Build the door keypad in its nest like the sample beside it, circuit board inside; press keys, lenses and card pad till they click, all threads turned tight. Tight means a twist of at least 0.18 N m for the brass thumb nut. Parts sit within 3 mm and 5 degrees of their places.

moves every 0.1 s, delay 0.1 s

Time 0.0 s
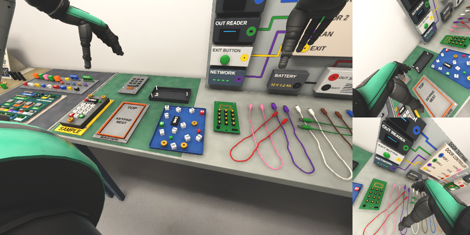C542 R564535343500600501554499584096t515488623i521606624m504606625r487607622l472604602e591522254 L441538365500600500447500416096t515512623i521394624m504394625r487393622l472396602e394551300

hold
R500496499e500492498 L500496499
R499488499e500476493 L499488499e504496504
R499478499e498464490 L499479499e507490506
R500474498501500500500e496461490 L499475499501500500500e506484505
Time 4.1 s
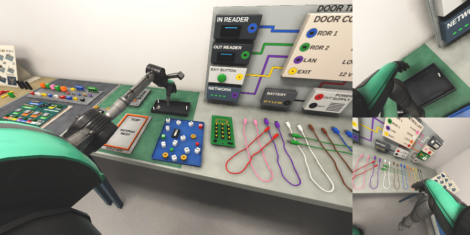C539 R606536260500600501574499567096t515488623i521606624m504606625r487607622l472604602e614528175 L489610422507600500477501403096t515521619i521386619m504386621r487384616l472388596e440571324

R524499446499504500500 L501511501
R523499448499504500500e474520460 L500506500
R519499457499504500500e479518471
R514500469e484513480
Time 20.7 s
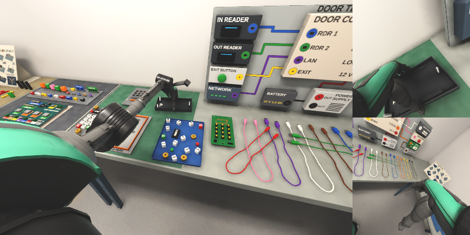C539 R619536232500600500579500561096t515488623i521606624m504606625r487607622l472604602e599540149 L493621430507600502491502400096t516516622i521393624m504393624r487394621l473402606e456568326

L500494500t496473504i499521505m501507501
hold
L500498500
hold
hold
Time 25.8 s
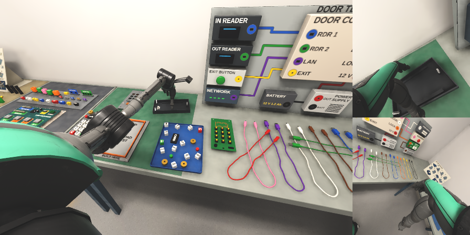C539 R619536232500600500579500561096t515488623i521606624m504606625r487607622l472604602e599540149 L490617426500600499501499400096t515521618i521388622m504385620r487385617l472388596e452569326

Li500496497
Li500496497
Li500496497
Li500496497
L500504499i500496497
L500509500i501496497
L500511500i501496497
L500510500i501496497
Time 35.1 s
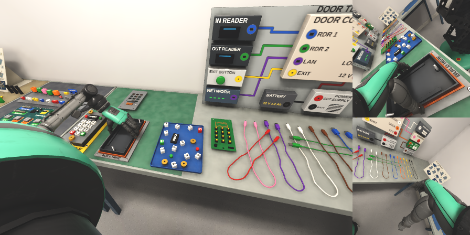C539 R619536232500600500579500561096t515488623i521606624m504606625r487607622l472604602e599540150 L434621368500600500403500523096t516515621i521389622m504390624r487391621l472398604e399572296

Lt500501499i500498499m500497499r500497499l500498499
Lt500502499i500499499m500497498r500497499l500497498
Lt500502499i500497498r500498499
Li500497497
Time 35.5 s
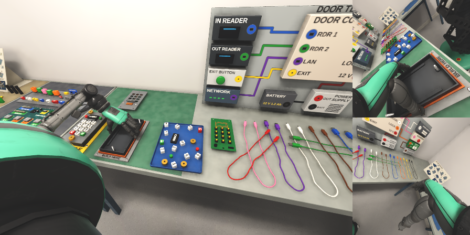C539 R619536232500600500579500561096t515488623i521606624m504606625r487607622l472604602e599540150 L434620368501600500403501523096t516517620i521388621m504387622r487388619l472396602e399572296

Li500496496
Li500496495
Li500497496r500498499l499497498
Li500501500l499491494
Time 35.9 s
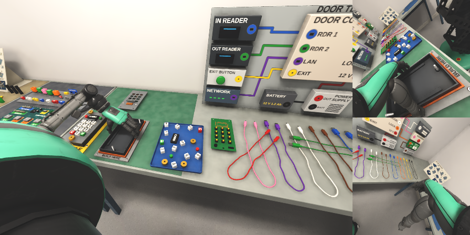C539 R619536232500600500579500561096t515488623i521606624m504606625r487607622l472604602e599540149 L434621368500600500403500523096t516518620i521385618m504386622r487387619l472397603e399572296

L500497500t499501500r500499499
L500488500i500503503
L500477500l500497498
L500467500
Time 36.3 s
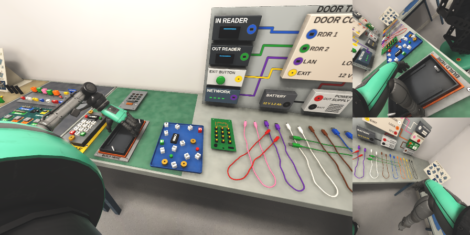C539 R619536232500600500579500561096t515488623i521606624m504606625r487607622l472604602e599540149 L434617368500600500403500523096t515519620i521386620m504386622r487386618l472390598e399571296

L500464500
L500468500
L500476500
L500487500499500500500
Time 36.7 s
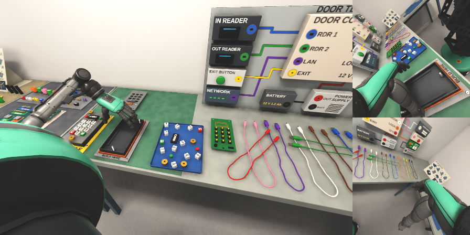C539 R619536232500600500579500561096t515488623i521606624m504606625r487607622l472604602e599540150 L433604368500600500403500523096t515519620i521387620m504386622r487386618l472389598e397568297

hold
hold
hold
Lm500502500
Lt500499501i498502502m500518500r500511502l500501501
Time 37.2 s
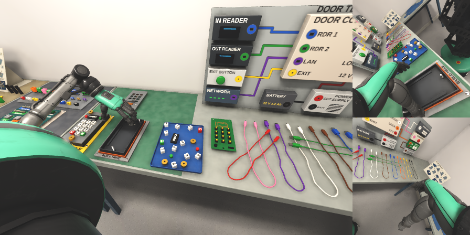C539 R619536232500600500579500561096t515488623i521606624m504606625r487607622l472604602e599540149 L434602368500600499403501523096t515519620i521387620m504386622r487386618l472389598e397566297

Lt500496502i496505502m501553486r501546498l502524509
Lt500494503i495507503m502564464r502569471l505558501
Li496506502m502547459r502558451l507568472
Lm502519467r501527455l505546456
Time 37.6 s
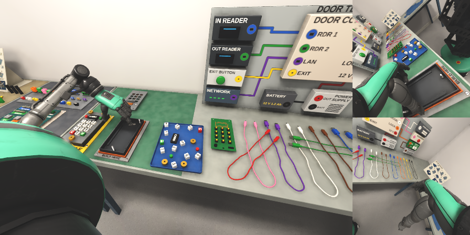C539 R619536232500600500579500561096t515488623i521606624m504606625r487607622l472604602e599540149 L434602368500600499403500523080t515515622i517392623m505447599r488446604l475431605e397566297

Lt500498501r501506478l502515462
Lm500501493l500501483
Lr501500498
Lr500500498l501500498
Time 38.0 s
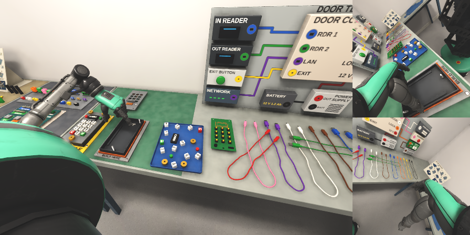C539 R619536232500600500579500561096t515488623i521606624m504606625r487607622l472604602e599540149 L434602368500600499403500523072t515512623i515394624m506456575r490460570l478461561e397566297

Lr500500498
L502500499500499500500r500500498
L512500499500495500500r500500498
L524500499500490500500r500500498
L540501499500484500500
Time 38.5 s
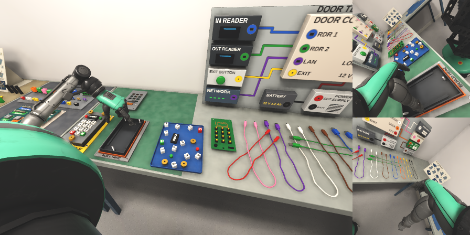C539 R619536232500600500579500561096t515488623i521606624m504606625r487607622l472604602e599540149 L437602368500600499402500518072t515512623i515394624m506456574r490460567l479461560e398567297

L552501499500479500500e502510494
L560501498500476500500
L562502498500475499500
L563502498500474499500
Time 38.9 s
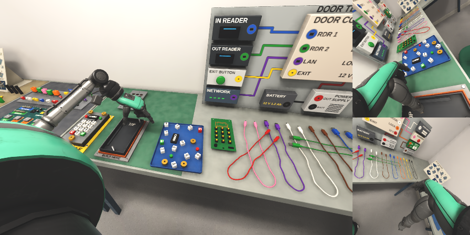C539 R619536232500600500579500561096t515488623i521606624m504606625r487607622l472604602e599540150 L459603367499600499401499487072t515512623i515394624m506456574r490460567l479461560e399571295

L563501498500474499500
L562501498501475499500
L562502498501475499500e524510519
L562502499501474500500e536520521
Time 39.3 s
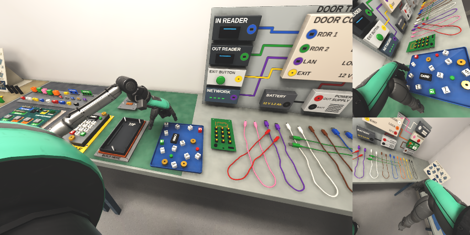C539 R619536232500600500579500561096t515488623i521606624m504606625r487607622l472604602e599540150 L485604367500600499412499452072t515512623i515394624m506456574r490460567l479461560e403572300

L563501499501474500500
L563501499501475499500
L563501500501475499500
L563501500501474500500
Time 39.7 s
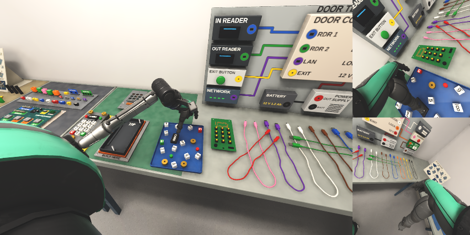C539 R619536232500600500579500561096t515488623i521606624m504606625r487607622l472604602e599540149 L508604367500600499432499426072t515512623i515394624m506456574r490460567l479461560e421581309

L563501499501474500500
L562501499501475500500
L558504499501476500500
L544512499501482501500
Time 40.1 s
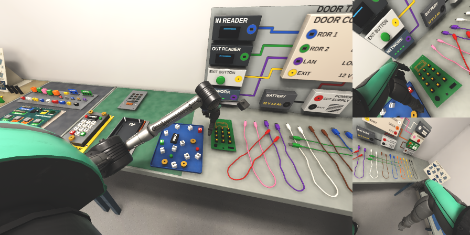C539 R619536232500600500579500561096t515488623i521606624m504606625r487607622l472604602e599540149 L537605366501600499468500405072t515512623i515394624m506456574r490460567l479461560e450587313

L527520499500489501500
L511520500500494500500
L503514500
L500508500
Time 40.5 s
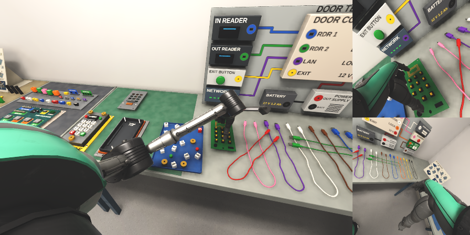C539 R619536232500600500579500561096t515488623i521606624m504606625r487607622l472604602e599540149 L547612366500600499482500402072t515512623i515394624m506456574r490460567l479461560e466587312

L500503501
L500501500
hold
L499500500
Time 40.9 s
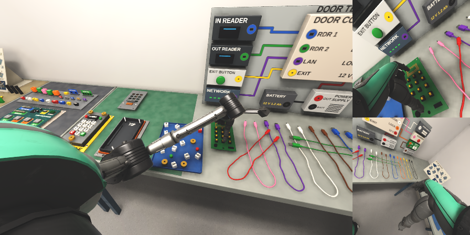C539 R619536232500600500579500561096t515488623i521606624m504606625r487607622l472604602e599540149 L548614366500600500482500402072t515512623i515394624m506456574r490460567l479461560e466588311

hold
hold
hold
hold
hold
L500500500
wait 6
L500501500
L500508501
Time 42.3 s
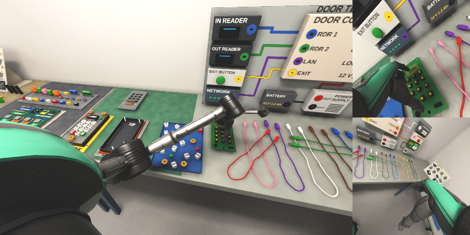C539 R619536232500600500579500561096t515488623i521606624m504606625r487607622l472604602e599540149 L547614366500600500482500402072t515512623i515394624m506456574r490460567l479461560e466588311

L501516501
L501518501
L500516501
L500509500
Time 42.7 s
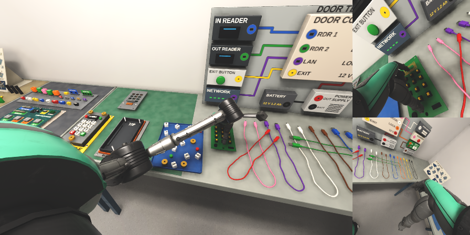C539 R619536232500600500579500561096t515488623i521606624m504606625r487607622l472604602e599540149 L548620366500600500482500402072t515512623i515394624m506456574r490460567l479461560e465589310

hold
hold
L500500500t500498501i500509502
Lt500492501i500511502
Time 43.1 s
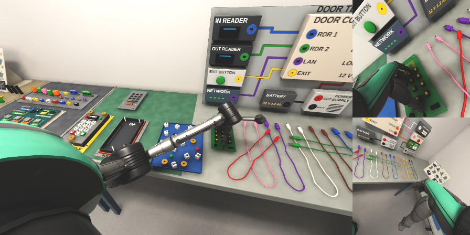C539 R619536232500600500579500561096t515488623i521606624m504606625r487607622l472604602e599540149 L548622366500600500482500402071t515512623i515395624m506456574r490460567l479461560e465590309

Lt500488501i500510501
Lt500486501i500507501
Lt500495502i500502501
Lt500499501i500507502m500500499r500500499l500500499
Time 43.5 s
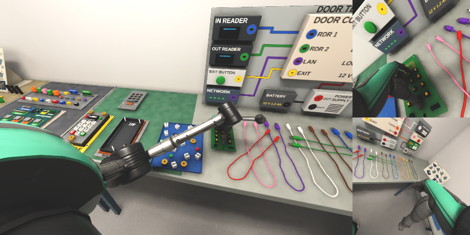C539 R619536232500600500579500561096t515488623i521606624m504606625r487607622l472604602e599540150 L548622367500600500482500402061t515505625i515402625m506456574r490460567l479461560e465590309

Lt500496501i500514502m501500497r500500497l500500498
Lt500491502i500516501l501500497
Lt501489502i501513501m500500497r500500497
Lt501488502i501511501m500500497r500500497l501499497
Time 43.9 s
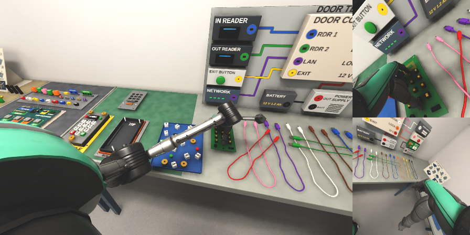C539 R619536232500600500579500561096t515488623i521606624m504606625r487607622l472604602e599540150 L548622367501600500482500402061t514507624i515406626m507456572r490460564l479461557e465590309

Lm500500497r500500497
Lm500500497r500500497l500500498
Lm500500497r500500497l500500498
L500500500
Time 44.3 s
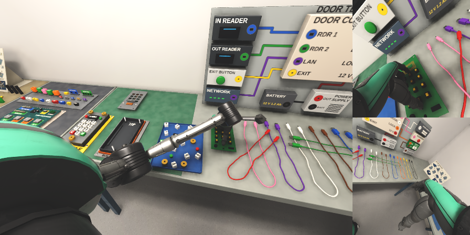C539 R619536232500600500579500561096t515488623i521606624m504606625r487607622l472604602e599540150 L548622367501600500482500402061t515507624i515405626m506456568r490460561l479460555e465590309

L500491500m500500497r500499497l500499498
L499479500
L497466500m500500497l500499498
L493460500e498489511
